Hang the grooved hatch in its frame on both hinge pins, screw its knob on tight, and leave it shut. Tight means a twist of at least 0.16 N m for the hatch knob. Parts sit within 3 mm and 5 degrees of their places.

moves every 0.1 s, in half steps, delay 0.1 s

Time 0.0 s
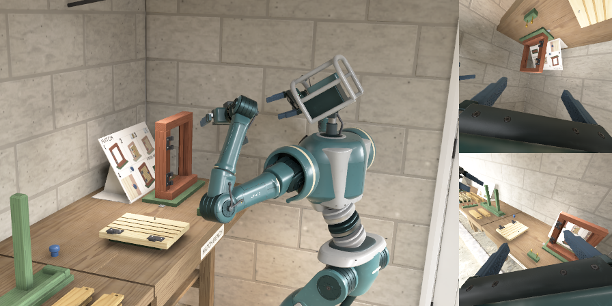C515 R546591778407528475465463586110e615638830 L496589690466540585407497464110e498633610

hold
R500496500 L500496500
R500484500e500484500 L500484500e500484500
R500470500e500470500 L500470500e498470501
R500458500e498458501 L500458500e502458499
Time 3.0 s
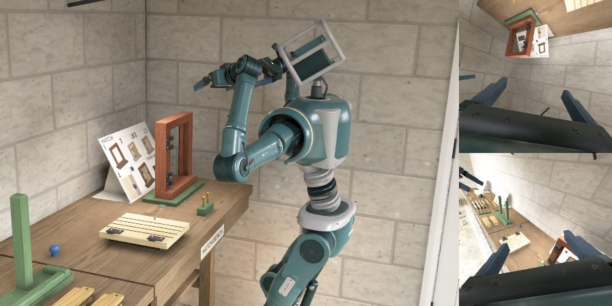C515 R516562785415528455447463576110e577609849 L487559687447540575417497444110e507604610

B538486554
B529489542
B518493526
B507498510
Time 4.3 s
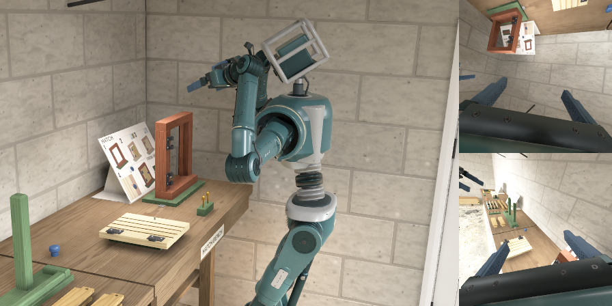C515 R495562785424528442435463567110e539609859 L482559684436540566427497431110e514604611

R486518475494484484500e491502492
R481526463492476478500e491506492
R478536453488470471500e483514486
R476542444483466465500e477520480
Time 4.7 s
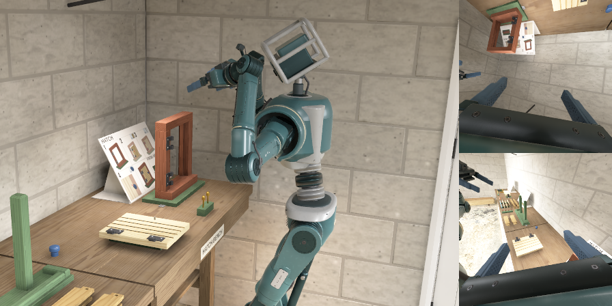C515 R492567779437534430422475558110e537610858 L482559684436540566427497431110e514604611

R472546437477464459500e475522477
R468550430472464453500e473524475
R463554426467464447500e472528471
R457558426463468442500e473532465
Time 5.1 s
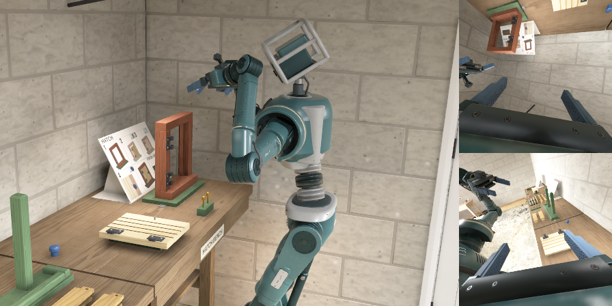C515 R485577764471535411407514535110e532614853 L482559684436540566427497431110e514604611

R449568426462474441500e473532463
R439580423462484438500e474534461
R431592427465492435500e476534460
R427610428469500434500e479534457
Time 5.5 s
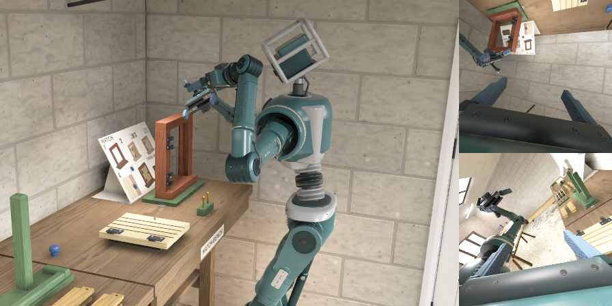C515 R473593748499513401421561509110e525621844 L482559684436540566427497431110e514604611

R425628432476510436500e483532459
R429646440484516439500e486532459
R437660449491520444500e489530460
R448666458498524449500e491528463
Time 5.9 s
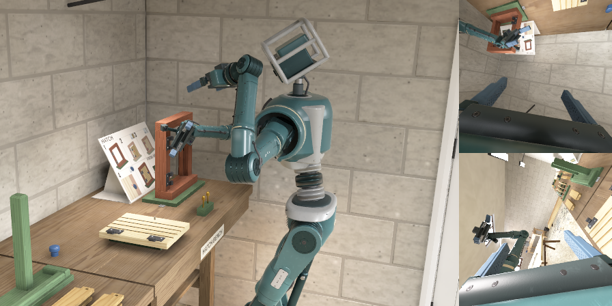C515 R459618735496499400454589501110e521628835 L482559684436540566427497431110e514604611

R458664467506526455500e492524467
R470658478511524461500e494522468
R480642489512520468500e496518471
R488622495513518475500e496514477
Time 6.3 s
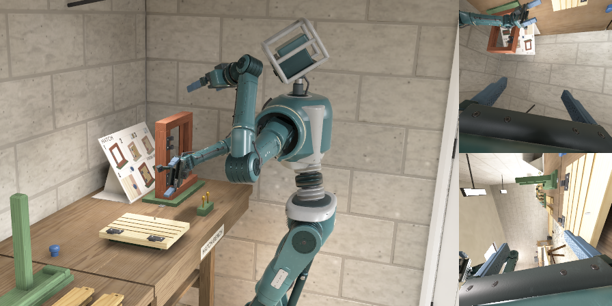C515 R450658727478507403491599509110e519634826 L482559684436540566427497431110e514604611

R494600500513516481500e498510483
R497572503511512485500e498506489
R497546503508506491500e498504491
R498522501e499502496
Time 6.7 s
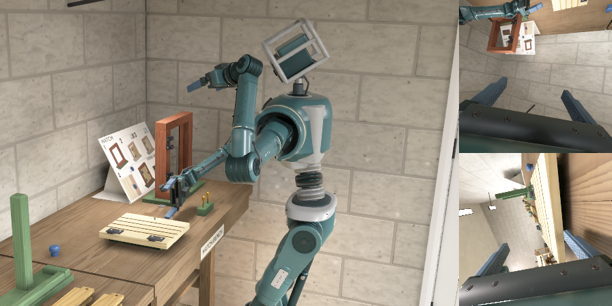C515 R448677727469518406505598517110e519637822 L482559684436540566427497431110e514604611

hold
hold
R500500500500500500494
R499508493
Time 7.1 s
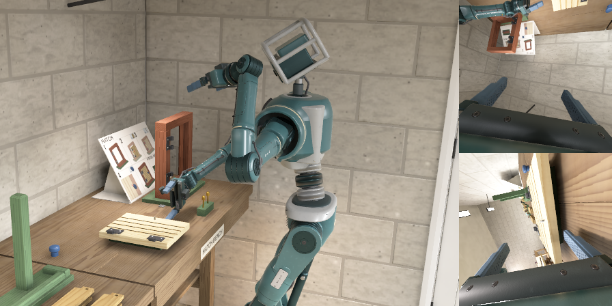C515 R448679727469519407506598518110e518637821 L482559684436540566427497431110e514604611

R498518486501502502486
R496528477
R494532468500502500495
R491526463
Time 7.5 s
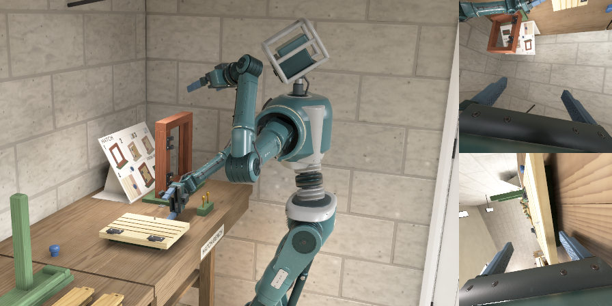C515 R448683724469519407506598518093e518640818 L482559684436540566427497431110e514604611

R490516461
R487506461
R486504462
R489502469
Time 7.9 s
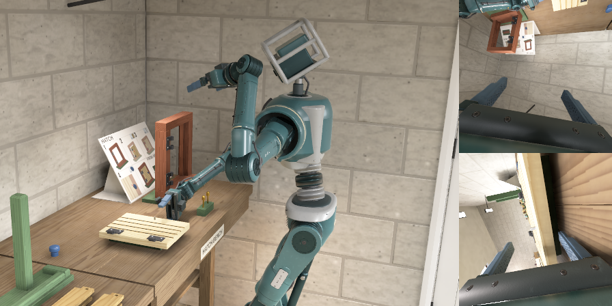C515 R445687715468519407506598518090e517642807 L482559684436540566427497431110e514604611

R493500480
R496500490
hold
hold
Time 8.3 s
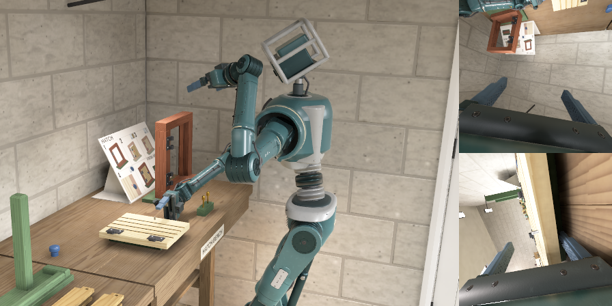C515 R444687711468519407506598518090e516642802 L482559684436540566427497431110e514604611

R498500501500500500460
R498500501500500500460
R500500500500500500460
R500498500500500500460
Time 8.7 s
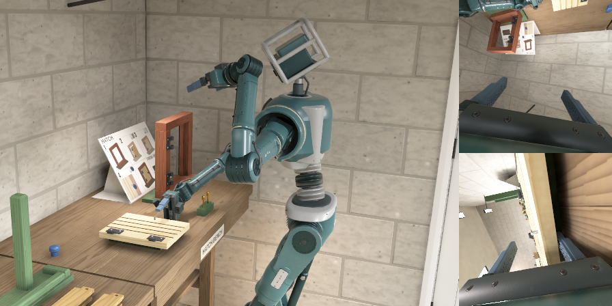C515 R444687711468519407506598518078e516642802 L482559684436540566427497431110e514604611

R500496497500500500460
R499494496500500500460
R500494494500500500460
R500496494498500501460
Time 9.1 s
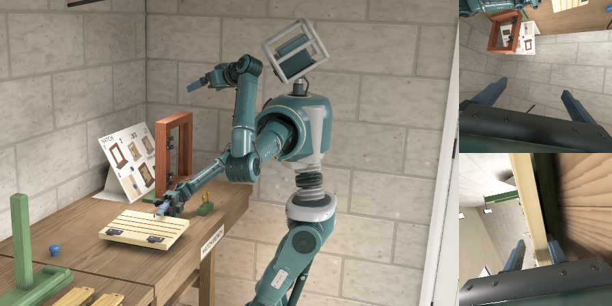C515 R444687712468520407507598519038e516642802 L482559684436540566427497431110e514604611

R500496494498500501467
hold
R501502502
R505506515
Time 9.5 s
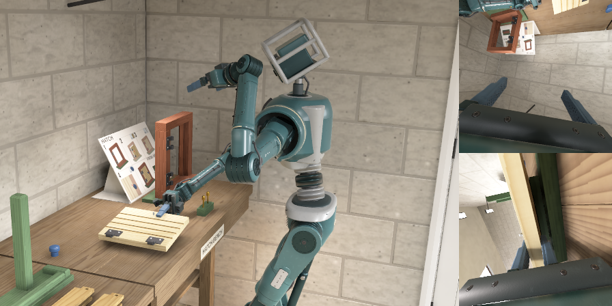C515 R444686711468518407506598517022e516642802 L482559684436540566427497431110e514604611

R510504526
R512504538501500502500
R511506543501500502500
R510506539
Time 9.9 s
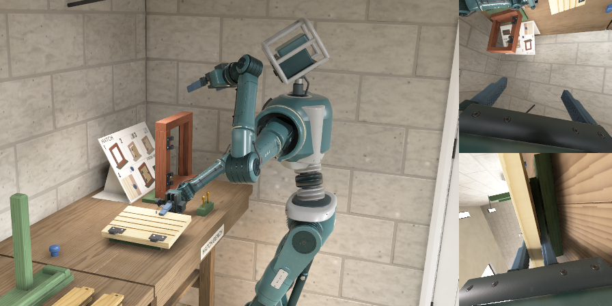C515 R446686715468516407505599515022e518644806 L482559684436540566427497431110e514604611

R509504532504500499500
R506506519
R501504507507500499540
R498504501507500499540
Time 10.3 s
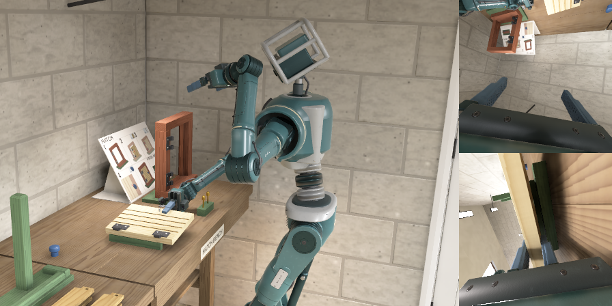C515 R448686721468514406505599513022e520645811 L482559684436540566427497431110e514604611

R497498500504500499540
R499496498503500500540
R500496500500500500540
R500498500500500500532
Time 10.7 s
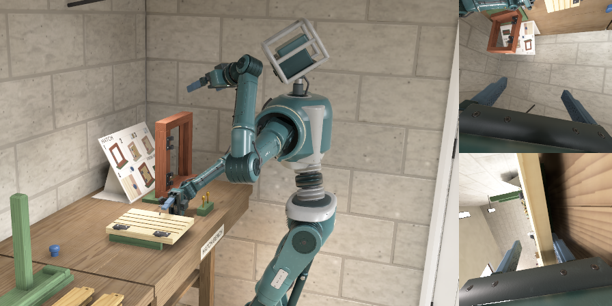C515 R447687722468517407505599516063e520644812 L482559684436540566427497431110e514604611

hold
hold
hold
hold
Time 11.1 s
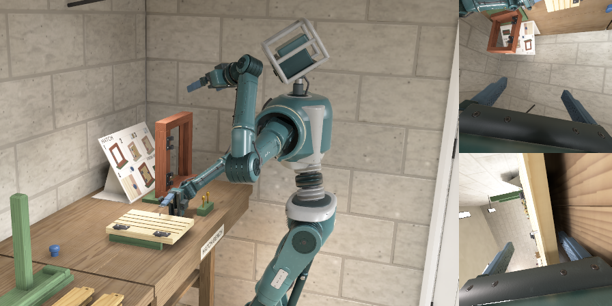C515 R447687722468516407505599516090e520644812 L482559684436540566427497431110e514604611

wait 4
R497500487
R493498474498500501500
R490496467
R488496468497500500500
